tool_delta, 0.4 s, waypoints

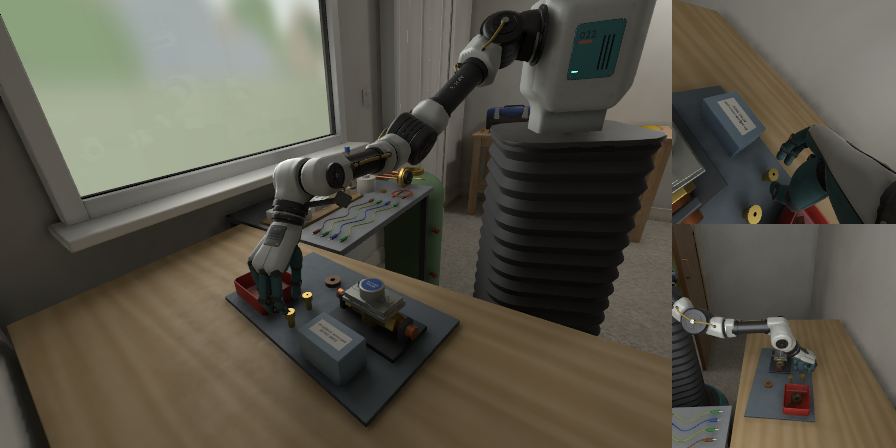R -117 341 458, 0 100 0, -44 0 -90, 30, tips 15 24 124, 23 70 126, 6 69 125, -10 40 66, -21 39 60. Base. Camera 412, -3 40 92, 100 8 0

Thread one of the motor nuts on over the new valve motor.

R500500528500500500501t500500500i500500500m500500500r500500500l500500500 B500500500
